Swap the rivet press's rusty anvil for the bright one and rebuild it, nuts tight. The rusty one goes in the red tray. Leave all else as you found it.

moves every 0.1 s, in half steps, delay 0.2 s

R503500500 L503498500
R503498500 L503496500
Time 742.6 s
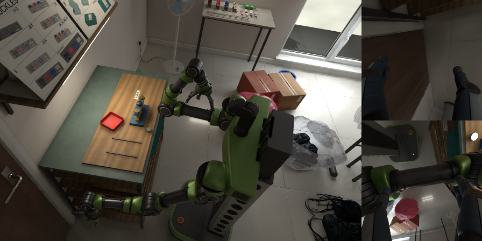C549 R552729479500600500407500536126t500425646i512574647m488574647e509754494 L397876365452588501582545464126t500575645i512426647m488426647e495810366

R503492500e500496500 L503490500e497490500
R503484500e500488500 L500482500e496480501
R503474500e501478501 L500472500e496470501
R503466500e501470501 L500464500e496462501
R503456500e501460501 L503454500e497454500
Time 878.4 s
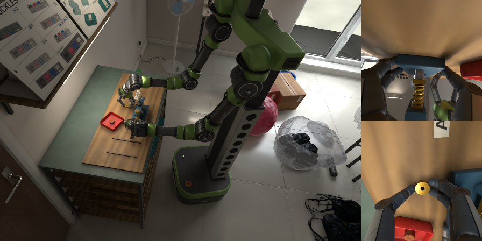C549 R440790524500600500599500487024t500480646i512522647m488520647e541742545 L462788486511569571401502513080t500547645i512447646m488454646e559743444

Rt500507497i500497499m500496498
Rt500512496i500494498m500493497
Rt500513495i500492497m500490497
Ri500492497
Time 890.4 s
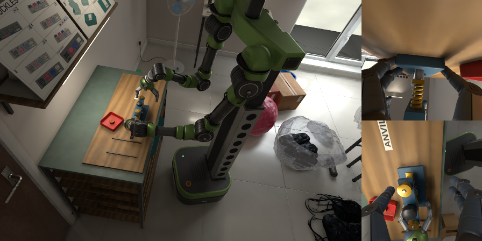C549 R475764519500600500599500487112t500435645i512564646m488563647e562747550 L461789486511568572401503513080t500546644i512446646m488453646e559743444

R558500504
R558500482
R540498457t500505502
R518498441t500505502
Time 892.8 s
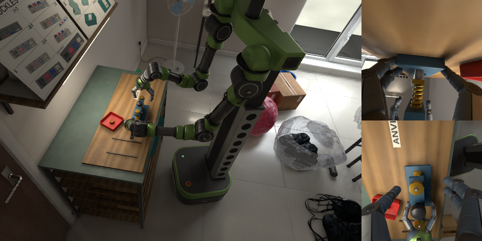C549 R468764520501600500600499493084t500449646i512550647m488551647e557746548 L461789486511568572401503513080t500546644i512446646m488453646e559743444

R498498502500488500500t500512500i500488500m500489500
R502498500500488500500t500512500i500488500m500488500
R502498500500488500500t500512500i500488500m500488500
R502500500500488500500t500512500i500488500m500488500
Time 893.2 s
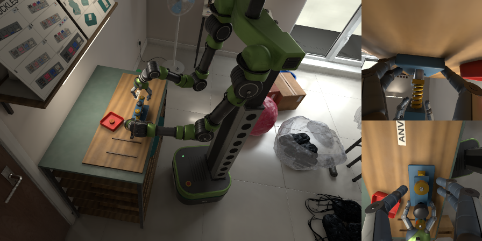C549 R466764520500600500600500501056t500464646i512535647m488538647e556746548 L462789486511568572401503513080t500546644i512446646m488453646e559743444

R502500500500488500500t500513500i500487500m500487500
Rt500512500i500488500m500487500
Rt500501500i500494500m500492500
Rt500499499i500495499m500494499
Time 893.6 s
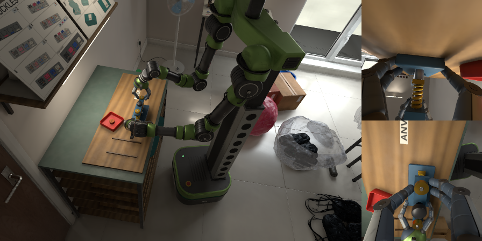C549 R466764520500600500600500507027t500478646i512521647m488523647e556746548 L461789486511568572401503513080t500546644i512446646m488453646e559743444

Rt500508497i500495498
Rt500518494i500490496m500492497
R500498500500504500500t500525490i500485494m500487494
R500498502500530500500t500525489i500483493m500486494
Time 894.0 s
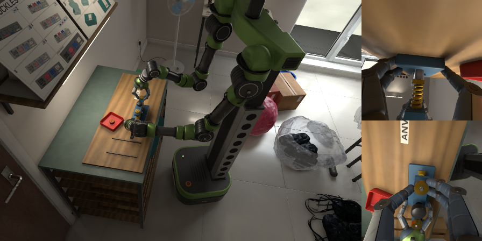C549 R466764520500600500600500508022t500478646i512517647m488517647e556746548 L462789486511568572401503513080t500546644i512446646m488453646e559743444

R502498502500562500500
R503498504500594500500t500523490m500485494
R505498503502612502500
R503498504502614502500
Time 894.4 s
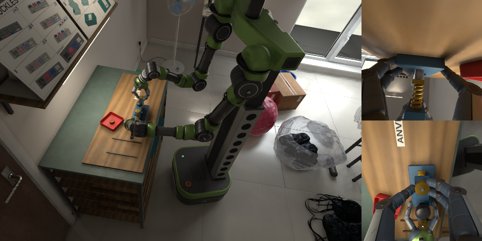C549 R466764520501600500599499488020t500480645i512517646m488517646e556746547 L461789486511568572401503513080t500546644i512446646m488453646e559743444

R502496502502600502500t500522491i500486495m500483494
R502496500502568502500
hold
Rm500481492
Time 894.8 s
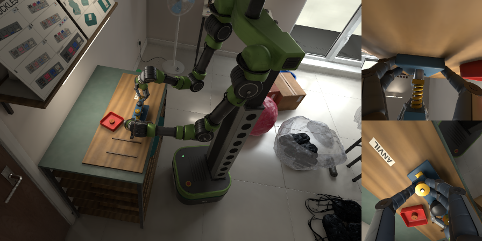C549 R466764520501600500575499434019t500481645i512515646m488519647e550745544 L461789486511568572401503513080t500546644i512446646m488453646e559743444

R500498500500504500500
hold
hold
R502498500500506500500t500511496i500493497m500490497
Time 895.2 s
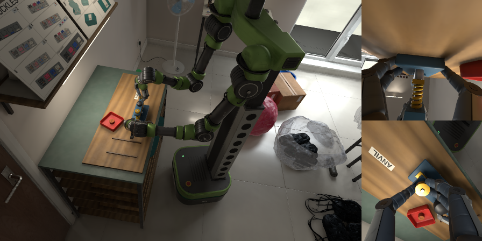C549 R466764521501600500568500427018t500482645i512515646m488519647e549744542 L461789486511568572401503513080t500546644i512446646m488453646e559743444

R502498500500508500500t500499500i500499500m500499500
R502498500500500500500t500498500i500501500m500501500
R502498500500484500500t500497500i500503500m500502500
R500498498500456500500t500497500i500504500m500503500
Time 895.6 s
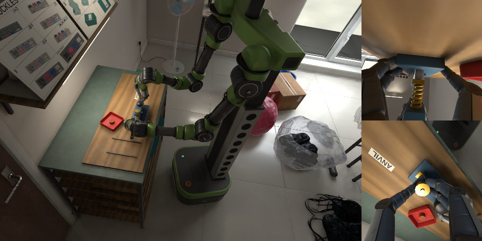C549 R466764521501600500567500425021t500480645i512516647m488520647e548744542 L461789486511568572401503513080t500546644i512446646m488453646e559743444

R500500498500432500500t500493500i500511500m500508500
R500500498500420502500t500492500i500511500
R502498500498422502500t500494500i500508500
R502498500498446502500
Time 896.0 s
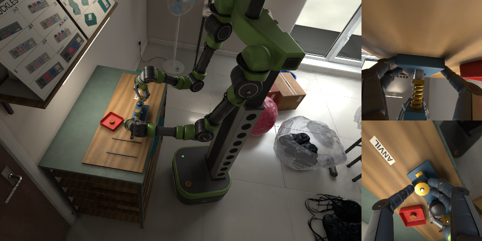C549 R466764520501600500584499445033t500475645i512523647m488526647e550745544 L461789486511568572401503513080t500546644i512446646m488453646e559743444

hold
R502500500500490500500
hold
hold
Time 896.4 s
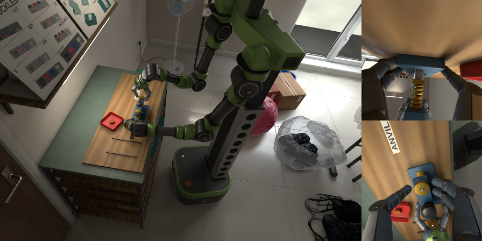C549 R466764520500600500596500472042t500470645i512528647m488529647e554746546 L462789486511568572401503513080t500546644i512446646m488453646e559743444

hold
R502498500500492500500t500508500i500491500m500491500
R502498500500484500500t500511500i500488500m500487500
R502498500500484500500t500511500i500488500m500487500
Rt500502499i500497499m500497499
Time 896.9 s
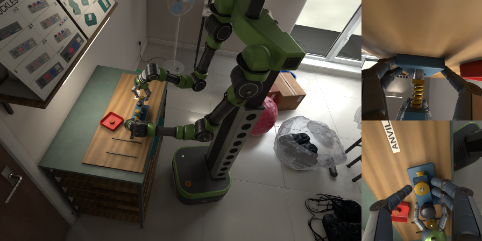C549 R466764520500600500597500475034t500474645i512525647m488525647e554746546 L461789486511568572401503513080t500546644i512446646m488453646e559743444

Rt500508497i500495498m500495498
Rt500516493i500489495m500490495
Rt500520491i500486494m500486494
R502498500500506500500t500519492
R502498502500538500500t500519492i500486495m500486495
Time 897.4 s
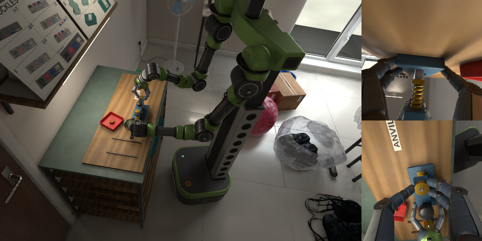C549 R466764520500600500598500481021t500480645i512518646m488517646e555746547 L461789486511568572401503513080t500546644i512446646m488453646e559743444

R502498502500574500500
R502498502500596502500
R502496502500598502500
R502496502502570502500
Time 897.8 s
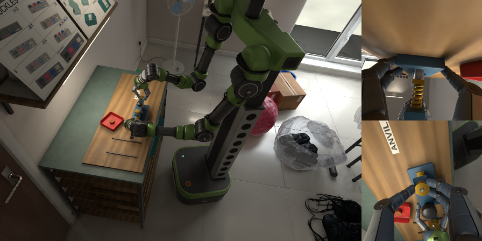C549 R466764520501600500593499464019t500481644i512517645m488517646e553746546 L462789486511568572401503513080t500546644i512446646m488453646e559743444

hold
R502498502502516500500
R502498502500506500500
hold
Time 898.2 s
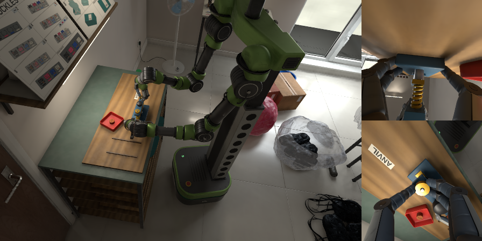C549 R466764520500600500570500428019t500481644i512517646m488517646e549744543 L461789486512568572401503513080t500546644i512446646m488453646e559743444

hold
Rt500510497i500493498m500492498 L504504501t500478498i500520499m500516499
R502500502t500499500i500499500m500499500 Lt500501500i500500501m500500501
Rt500498500i500501500m500501500 Lt500501500i500499500m500498500
R502500502t500498500i500503500m500503500 L504502499t500502500i500498500m500497500
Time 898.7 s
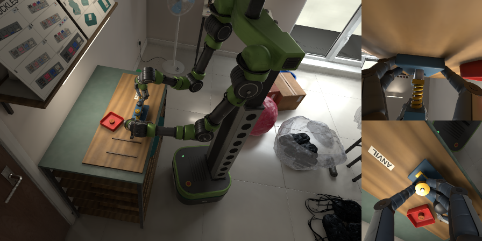C549 R466764520500600500569500427020t500481644i512517646m488517646e549744542 L461789486511568572401503513080t500547644i512446646m488453646e559743444

R502490502t500497500i500504500m500503500 L502494491t500503500i500497500m500495500
R502476500t500492500i500510500m500510500 L500484482t500510500i500493500m500490500
R502454500t500483501i500517501m500519500 L499466464t500519500i500486500m500480499
R502436502500498500500t500480501i500521500m500521500 L496448450t500516500m500483499
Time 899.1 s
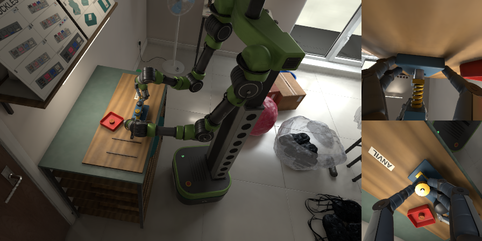C549 R466764521500600500568500427026t500477644i512520646m488521647e549744542 L462788486511569572401503513086t500550644i512443646m488452646e559743444

R503426516500490500500 L495434438t500509500i500495500m500491500
R505424532500478500500 L494428432t500502501i500502501
R507430543500470500500 L492428432m500501501
R508436547500466500500 L493434438i500503500
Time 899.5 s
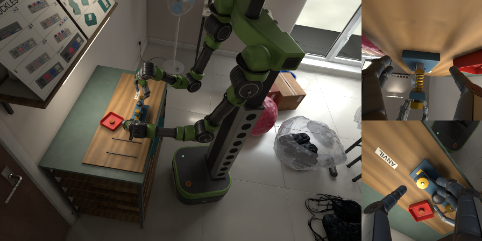C549 R466755521500600500569500428065t500458646i512540647m488541647e545743541 L461781479511569572401502513119t500568645i512430646m488433646e559743442

R507448542500470500500 L496448452500500500500
R506462529500478500500 L499462465
R504478518 L500478480
R504490507500494500500
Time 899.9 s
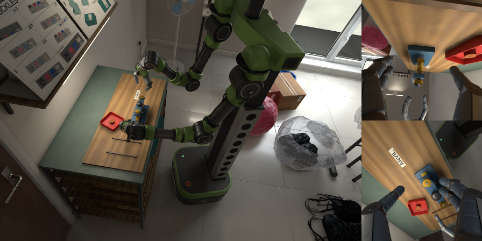C549 R467744528500600500581500441071t500456645i512543646m488543647e543743542 L459770468511569572401502513117t500568646i512434647m488434647e556742439

hold
hold
hold
hold
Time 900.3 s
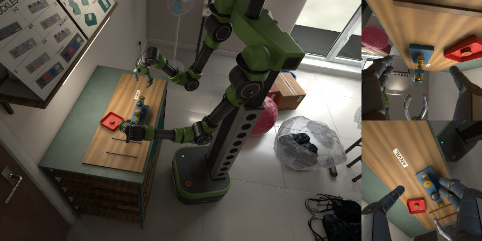C549 R467741530500600500584500446071t500455645i512543646m488543647e543743543 L459768465511569572401502513117t500568646i512434646m488434647e555741438

hold
hold
hold
hold
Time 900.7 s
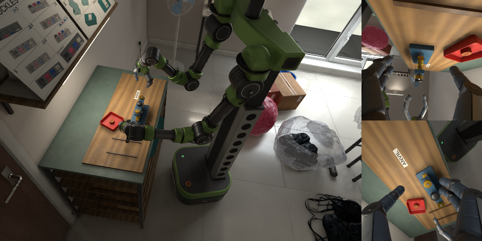C549 R467741530500600500584500446071t500455645i512543646m488543647e543743543 L459768465511569572401502513117t500568646i512434646m488434647e555741438

hold
hold
hold
hold
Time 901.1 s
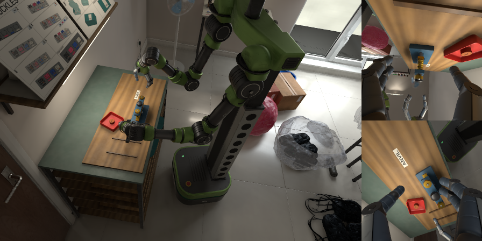C549 R467741530500600500584500446071t500455645i512543646m488543647e543743543 L459768465511569572401502513117t500568646i512434646m488434647e555741438

done
